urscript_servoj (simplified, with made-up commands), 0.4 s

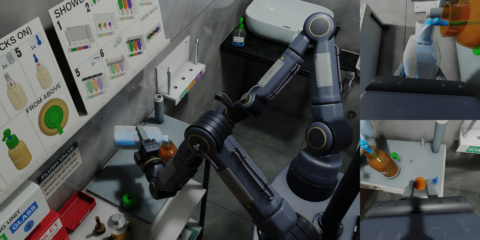R joints 33 31 42 133 -136 32 -74, 473 -158 108, 69 18 -70, 25 -97 -1, 31. L joints -22 57 -30 105 146 75 -81, 625 40 174, 79 -61 4, 11 8 -99, 56. Torso joints 542. Base. Camera 100 729 1098, 34 -63 -70, -88 -48 1
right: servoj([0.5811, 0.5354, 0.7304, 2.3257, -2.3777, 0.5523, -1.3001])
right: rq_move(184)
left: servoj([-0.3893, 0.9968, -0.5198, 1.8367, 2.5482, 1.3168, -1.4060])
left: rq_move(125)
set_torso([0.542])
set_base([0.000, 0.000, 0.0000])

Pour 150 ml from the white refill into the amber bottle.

right: rq_move(198)
left: rq_move(136)
set_base([0.000, 0.000, 0.0004])
